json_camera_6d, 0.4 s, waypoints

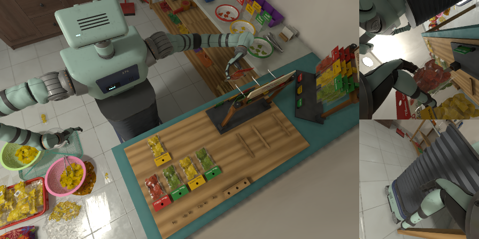R -639 103 1079, -4 42 91, 49 -79 38, 81, tips 13 -10 103, 18 89 104, 3 90 105. L 294 -227 926, 25 97 -4, 95 -23 19, 77, tips 13 7 104, 18 -84 105, 3 -82 106. Base. Camera 1749, 4 -41 -91
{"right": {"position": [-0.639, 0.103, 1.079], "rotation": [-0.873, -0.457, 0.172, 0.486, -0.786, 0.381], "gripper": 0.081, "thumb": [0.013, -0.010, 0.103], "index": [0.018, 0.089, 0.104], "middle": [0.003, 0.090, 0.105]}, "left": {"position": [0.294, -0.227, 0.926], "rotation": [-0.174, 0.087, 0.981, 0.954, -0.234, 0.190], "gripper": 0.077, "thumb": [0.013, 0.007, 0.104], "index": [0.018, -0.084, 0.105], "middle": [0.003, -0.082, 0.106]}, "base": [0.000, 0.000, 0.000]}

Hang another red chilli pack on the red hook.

{"right": {"position": [-0.639, 0.103, 1.079], "rotation": [-0.873, -0.457, 0.172, 0.487, -0.787, 0.380], "gripper": 0.081, "thumb": [0.013, -0.010, 0.103], "index": [0.018, 0.089, 0.104], "middle": [0.003, 0.090, 0.105]}, "left": {"position": [0.377, -0.224, 0.981], "rotation": [-0.095, 0.298, 0.950, 0.912, -0.356, 0.203], "gripper": 0.063, "thumb": [0.013, 0.002, 0.105], "index": [0.018, -0.081, 0.106], "middle": [0.003, -0.081, 0.106]}, "base": [0.000, 0.000, 0.000]}
